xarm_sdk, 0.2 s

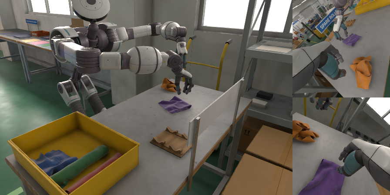R 804 134 945, -1 -1 -100, 37 93 -1, 27, tips 22 35 153, 30 81 155, 6 82 154. L 637 378 1024, -1 0 -100, -77 64 0, 30, tips 22 -33 153, 30 -83 154, 6 -83 154. Base. Camera 1385 -961 1465, -56 71 -42, 78 62 1
right.set_servo_cartesian([804.2, 133.6, 944.8, -179.5, -0.3, 158.4])
right.set_gripper_position(190)
right.move_thumb(21.6, 34.8, 153.4)
right.move_index(30.2, 81.3, 154.6)
right.move_middle(6.0, 82.3, 154.3)
left.set_servo_cartesian([636.8, 378.0, 1023.6, 179.8, -0.3, -129.7])
left.set_gripper_position(215)
left.move_thumb(21.7, -32.9, 153.0)
left.move_index(29.7, -83.4, 154.1)
left.move_middle(5.8, -83.5, 154.3)
base.move(0.0, 0.0, 0.0)

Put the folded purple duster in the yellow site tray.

right.set_servo_cartesian([807.9, 148.8, 919.2, -179.5, -0.2, 162.9])
right.move_thumb(21.7, 34.5, 153.6)
right.move_index(30.3, 81.5, 154.6)
right.move_middle(6.0, 81.3, 154.2)
left.set_servo_cartesian([636.7, 378.1, 1023.2, 179.8, -0.4, -129.7])
left.set_gripper_position(214)
left.move_thumb(21.6, -32.5, 153.0)
left.move_middle(5.9, -84.2, 154.5)
base.move(0.1, 0.0, 0.0)
